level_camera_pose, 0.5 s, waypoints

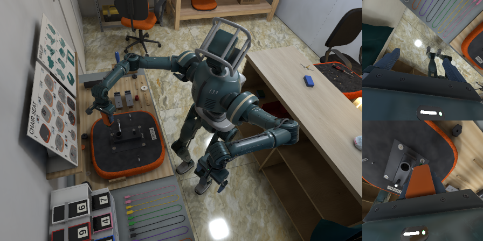R -335 1032 813, 1 100 2, -88 0 48, 42. L 179 891 406, 0 100 0, -66 0 75, 110. Base. Camera 1277, 6 78 62, 100 -7 0
R416758453501600502412500548042 L545723351500600500434500575110 B500500500

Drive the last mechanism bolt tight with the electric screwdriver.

R416760453502600502412500548032
